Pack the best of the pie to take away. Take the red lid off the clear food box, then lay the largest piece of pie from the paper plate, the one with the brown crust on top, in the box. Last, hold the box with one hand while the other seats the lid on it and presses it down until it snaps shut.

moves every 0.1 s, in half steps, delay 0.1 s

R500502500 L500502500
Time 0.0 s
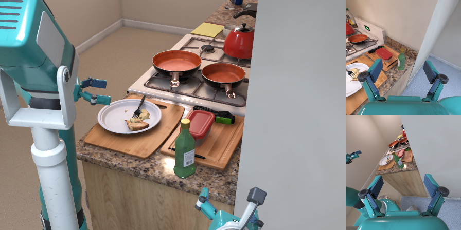C533 R529653399508526596591537482096e462622310 L454647504594526523525495403096e436616431

R500496500 L500496500
R500482500e498482499 L500482500e501482498
R498466499e498464499 L500466500e500464500
R498458499e498456499 L498458499e500456500
R500460500e500458500 L498460499e500458500
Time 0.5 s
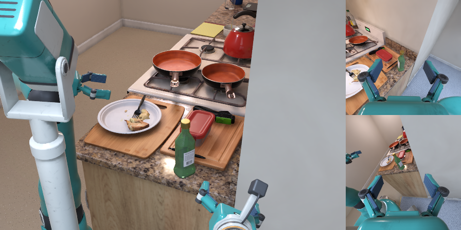C533 R529647399508526596591536482096e462619310 L455641504594526523525495403096e436613431

R500468500e502458501 L500468500e500458500
R500484500e502474501 L500484500e500474500
hold
hold
hold
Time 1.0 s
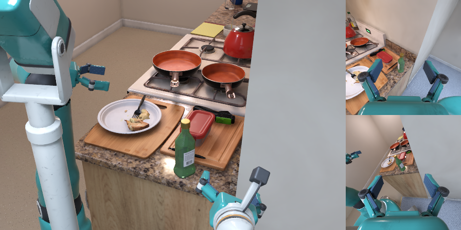C533 R529641399508526596591537482096e462611310 L454635504594526523525495403096e436605431

hold
R499528537501474496500 L504510543512518516484
R500554575502448494500 L507518588526536533500
R503566595504438495500 L518528614530542540500
R501568592507438496500 L524532614532540539500
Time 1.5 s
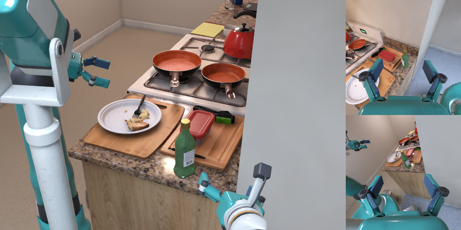C533 R529650412480526595594534511096e485610320 L456639519591542508503512401085e422606446

R495568580512440495500 L532532602533536535500
R490572574516444496500 L538536595534532533500
R488576576517448499500 L548544592534528531500
R488580574518452501500 L555548588536526527500
R486580569520456502500 L561548581536526526500
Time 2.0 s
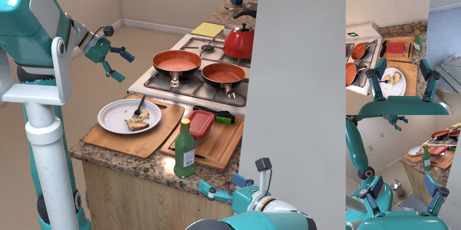C533 R527669433435514575575526561096e519625347 L468649545574567499466537413080e420615474

R481582563522460503500 L565548574538524526500
R477584562522462503500 L571550569538524526500
R475586561520466502500 L577552565538524526500
R475584563520470502500 L580556560540524527500
R473582563519472499500 L580556553542526527500
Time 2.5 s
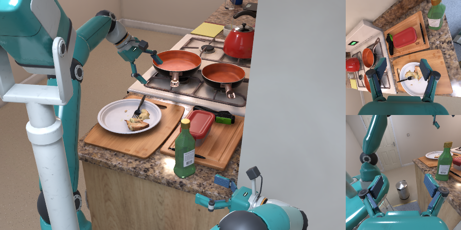C533 R521691450413501549549512587096e533652376 L488662564556582509437550441080e433626490

R473580567519476493500 L582556546544530528500
R476572566516480490500 L582558541545532530500
R483544541508488494500 L579560534545534532500
R493516515 L577558527544534534500
R500500500502502499500 L570556517544536534500
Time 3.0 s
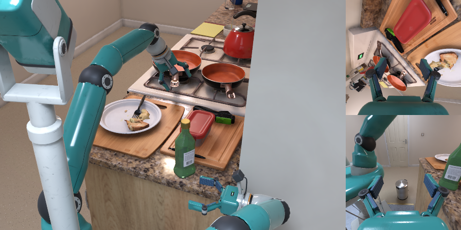C533 R516705463406500534534500594096e530674393 L510678574537588530411543484080e451636496

L564556511542540534500
L557558507538542534500
R500502500 L551558503536542534500
L548560502534540533500
L542562506529534528500
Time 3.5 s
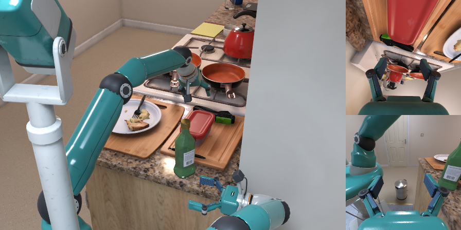C533 R517705463406500535535499594096e531673392 L526693576525584548405510530080e463642495

L532562520518520518500
L519556529507508506500
L506534521
L500510506
hold
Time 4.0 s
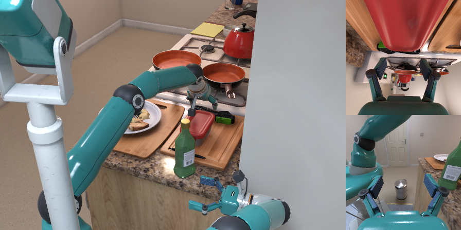C533 R517705463406500535535500594096e531673392 L531704581523582553408500540080e469651498

hold
L498502499
hold
R498502499
hold
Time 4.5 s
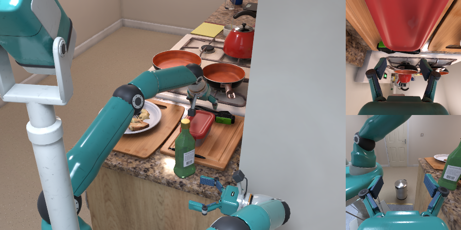C533 R517705463406500535535499594096e531673392 L531704581523582553408500540080e469651498

hold
R498502499 L508514515504500499482
L516528530507500498500
L516536530507502498500
L510532522505502497500
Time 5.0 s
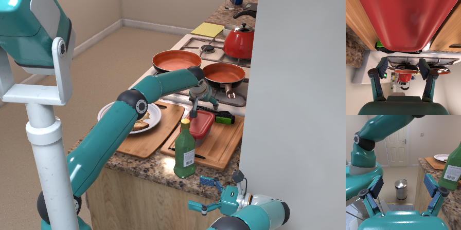C533 R517706463406500535535500594096e531673392 L534708585524580555409500540064e472658499

L503528511
L499526504500500500495
L496518493495500503500
L493512481491500503500
L490506476488500505500
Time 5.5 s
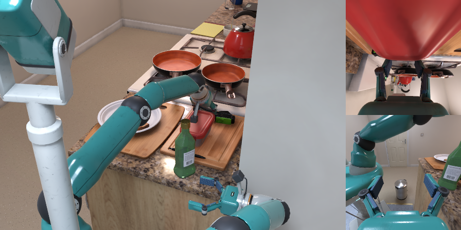C533 R517706463406500535535500594096e531673392 L534714585524581553409500541057e473662500

L489506476486500506500
L489508476486500506500
L488508478488500505500
L492506485493500504500
hold
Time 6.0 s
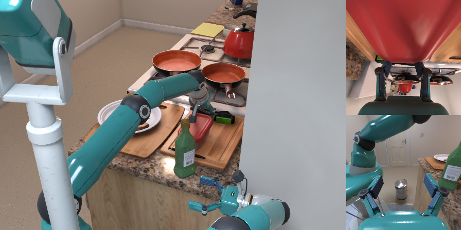C533 R516706463406500535535499594096e531673392 L532715580520588544409500541057e473661500

hold
hold
hold
hold
hold
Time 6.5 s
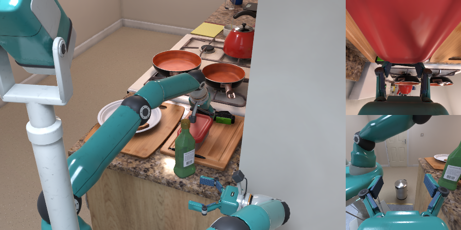C533 R516706463406500535535500594096e531673392 L532715580519588544409500541057e473661500

L496502499
hold
hold
hold
L498500499500500500460
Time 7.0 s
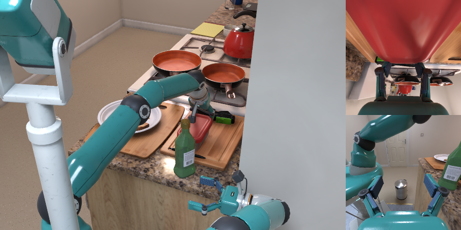C533 R516706463406500535535499594096e531673392 L531715580519588544409500541057e473661500

L498500499500500500460
L498500499500500500460
L499502498500500500460
L499502498500500500490
L500502500500500500490
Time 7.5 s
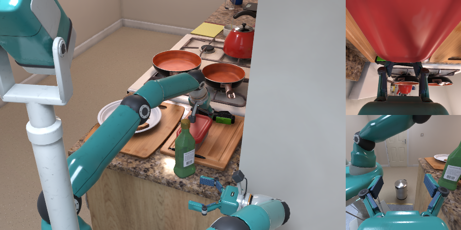C533 R516706463406500535535499594096e531673392 L531715580519588544409500540048e473661500

L499494498500500500490
L494478492
L493462488
L492456485
L493466488
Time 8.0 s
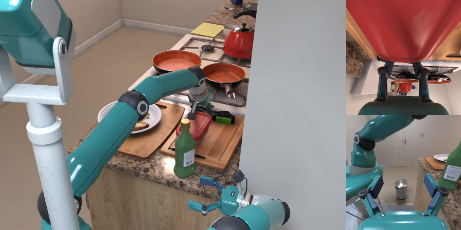C533 R516706463406500535535499594096e531673392 L531710578519588544409500541048e472657499

L496486493498500499500
hold
L498500499
hold
hold
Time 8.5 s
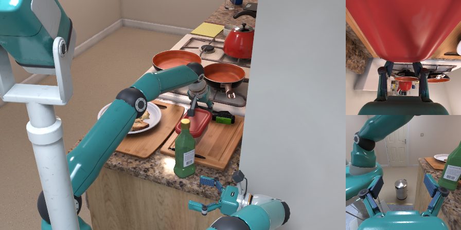C533 R516706463406500535535500594096e531673392 L530706577520588544409500541048e471654498

hold
L459488517500514500500
L421474535500530500500
L401464537498538499500
L406462526498538499500
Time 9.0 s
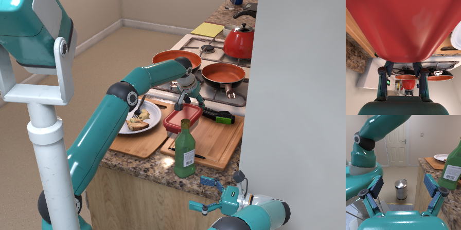C533 R517706463406500535535500594096e531673392 L520703582525588541415500553048e464650500

L417460506500538500500
L427456486500538500500
L435450459499538502500
L446446436499536502500
L462446418499534502500
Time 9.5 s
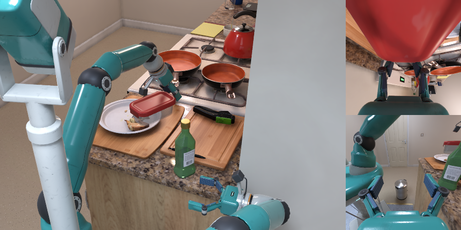C533 R516706463406500535535500594096e531673392 L499689577539588528441500581048e443634496

L476450407499532502500
L486456402498528501500
L493460398498526501500
L500462396498524501500
L505464393499522502500
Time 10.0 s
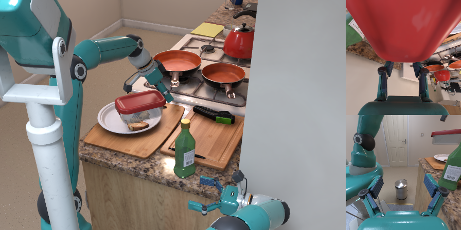C533 R516706463406500535535499594096e531673392 L495678553544588519462500592048e433620483

L507468393499520502500
L511472393498520501500
L515474394498520499500
L517476394498520499500
L520478393499520502500
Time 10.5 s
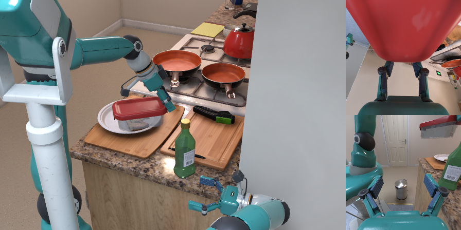C533 R516706463406500535535500594096e531673392 L499669522548587509481500598048e422611464

L522482392499518502500
L524486392498518501500
L526490393498520499500
L530494394500520500500
L532498395500520500500
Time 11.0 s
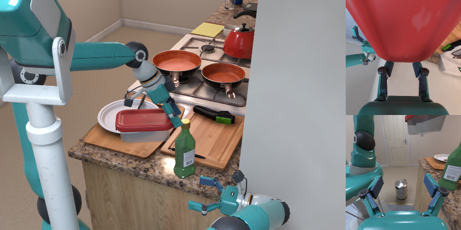C533 R516706463406500535535499594096e531673392 L505665493548588501498499600048e414610458

L536504396499522502500
L537514396498524501500
L542530402498528499500
L545546413500530500500
L545566432500530500500
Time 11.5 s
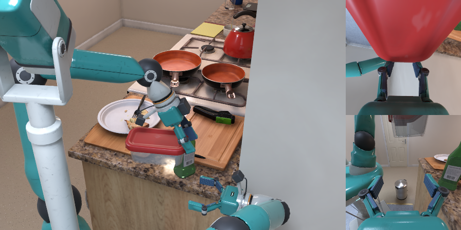C533 R516706463406500535535499594096e531673392 L516671467547588490521500598048e418610461

L546580451500528500500
L543584467500518500500
L538580478
L527562487500502500500
L514540494
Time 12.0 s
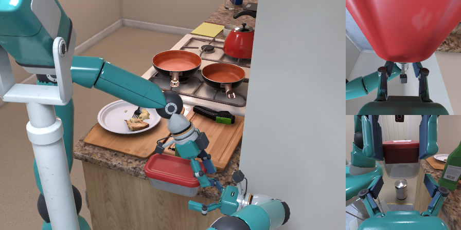C533 R517706463406500535535500594096e531673392 L526690459545588483535500594048e434610464

L504520499
hold
L498502499
R498502499500500500460
R498502499500500500460
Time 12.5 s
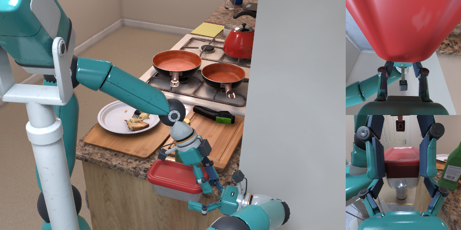C533 R516706463406500535535500594096e531673392 L527693459545588483535500594048e436611465

R498502499500500500460
R500500500500500500460
R500500500500500500460
R498502499500500500490
R498502499500500500490
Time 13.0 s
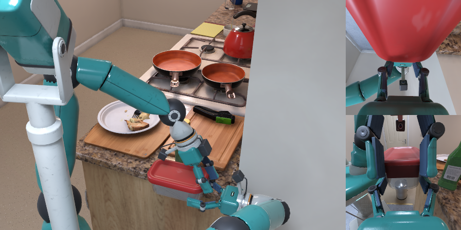C533 R516706463406500535535500594075e531673392 L527693459545588483535500594048e436611465

R498502499500500500490
hold
hold
hold
hold
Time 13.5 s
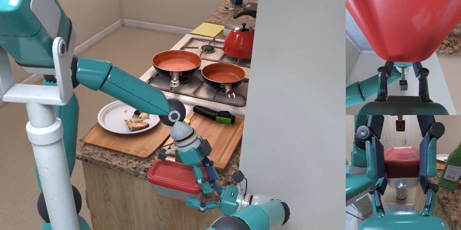C533 R516706463406500535535500594075e531673392 L527693459545588483535500594048e436611465

hold
hold
hold
L502492499
L505482497
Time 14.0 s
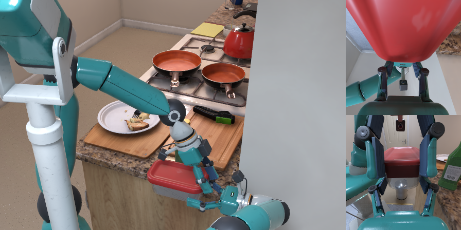C533 R516706463406500535535500594075e531673392 L527693459545588483535500594048e436611465

R498504499 L502472499
L498468499
L496480501
hold
hold
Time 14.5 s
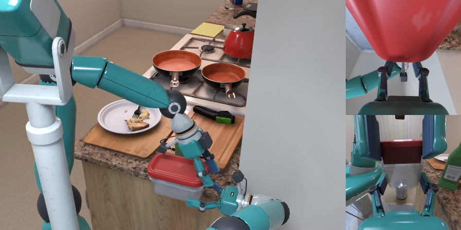C533 R516706463406500535535500594075e531673392 L527687459545588483535500594048e434610464

hold
hold
L485464521500494500500
L476432545500486500500
R498500499 L474430572501476498500
L481450590502468499500
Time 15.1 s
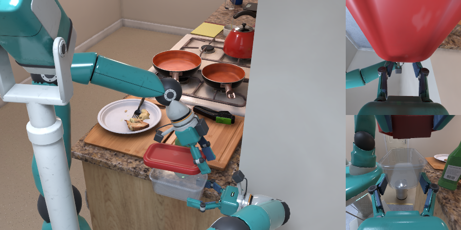C533 R516706462406500535535500594075e531673392 L523676468547587488525500597048e427610463

L486464602502466501500
L485472604500468500500
L483478606501470498500
L480482607502470499500
L482488607502472501500
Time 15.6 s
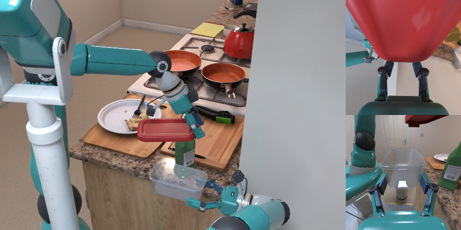C533 R516706463406500535535500594075e531673392 L519667496550587502496500600048e425610464

L482494609502474501500
L482498609502474499500
L480502609502474499500
L480506607502474501500
L482510607502474501500
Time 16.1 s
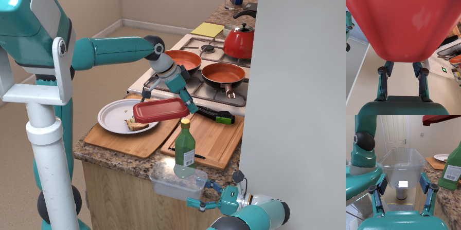C533 R516706463406500535535500594075e531673392 L514666525548587514473499596048e431613470

L484516610502474499500
L486520609501474498500
L487526607501474498500
L489530605502474499500
L492538604502472499500
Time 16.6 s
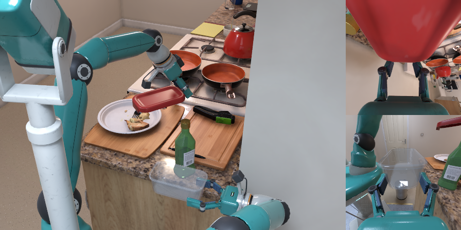C533 R516706463406500535535500594075e531673392 L510672554544586525451499587048e440621483

L495544601502470499500
L502556597502468499500
L508564590501466498500
L519576575501464498500
L529584557502462499500
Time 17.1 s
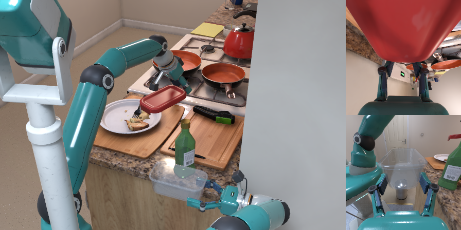C533 R516706463406500535535500594075e531673392 L511686579535586537427500568048e451637497

L541590529502462499500
L550592509502464499500
L553594497502468499500
L550594494501474498500
L536590505500484500500
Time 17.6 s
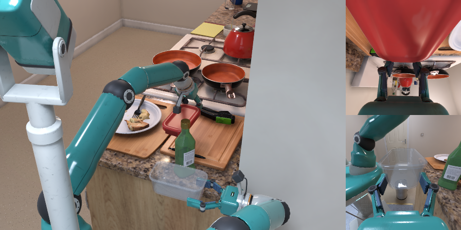C533 R517706463406500535535500594075e531673392 L523711583523585547410500543048e464651500

L520582517
L510564516
L502544507501500498518
L500520500
L499506498
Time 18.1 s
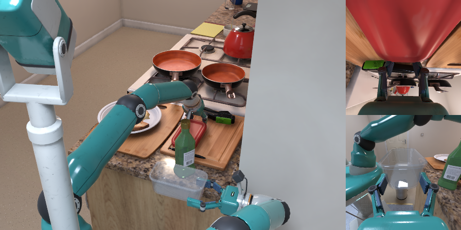C533 R516706463406500535535500594075e531673392 L527725586521585548408500540048e469663503

hold
hold
hold
hold
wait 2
L485464493498494499512
